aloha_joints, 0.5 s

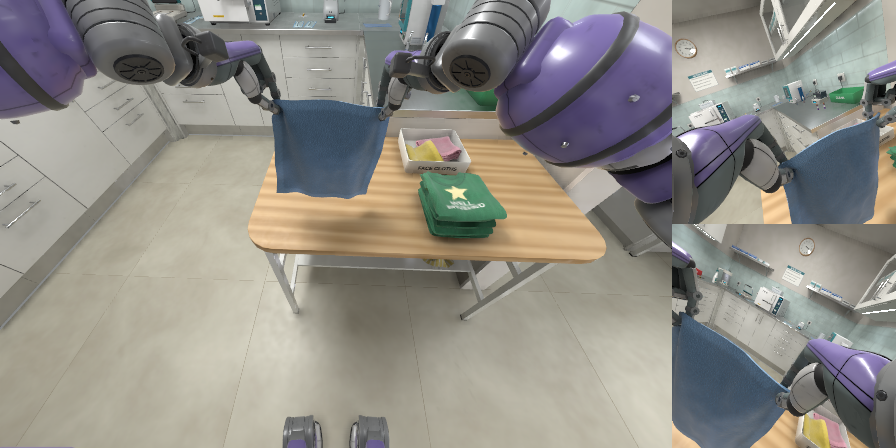R joints 101 43 -61 112 44 -71 58, 599 -89 1105, 31 19 -93, 93 13 34, 0, tips 14 40 123, 16 56 125, 7 45 63, -10 43 56. L joints 140 54 -111 112 59 -37 73, 593 113 1120, 28 -34 -90, -92 15 -35, 0, tips 15 -40 123, 16 -56 124, 6 -45 63, -10 -43 56. Torso joints 434. Base. Head 0 52. Camera 161 0 1310, 62 0 -78, 0 -100 0
[2.452, 0.935, -1.934, 1.946, 1.022, -0.647, 1.270, 0.00, 0.015, -0.040, 0.123, 0.016, -0.056, 0.124, 0.006, -0.045, 0.063, -0.010, -0.043, 0.056, 1.756, 0.753, -1.069, 1.953, 0.764, -1.245, 1.010, 0.00, 0.014, 0.040, 0.123, 0.016, 0.056, 0.125, 0.007, 0.045, 0.063, -0.010, 0.043, 0.056, 0.434, 0.000, 0.000, 0.000, -0.002, 0.902]

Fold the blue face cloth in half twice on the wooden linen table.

[2.431, 0.896, -1.933, 1.966, 0.847, -0.759, 1.471, 0.00, 0.017, -0.054, 0.117, 0.019, -0.042, 0.119, 0.006, -0.045, 0.063, -0.010, -0.042, 0.056, 1.784, 0.716, -1.087, 1.953, 0.680, -1.330, 1.059, 0.00, 0.017, 0.054, 0.118, 0.019, 0.039, 0.118, 0.007, 0.045, 0.063, -0.010, 0.043, 0.056, 0.435, 0.000, 0.000, 0.000, -0.001, 0.902]
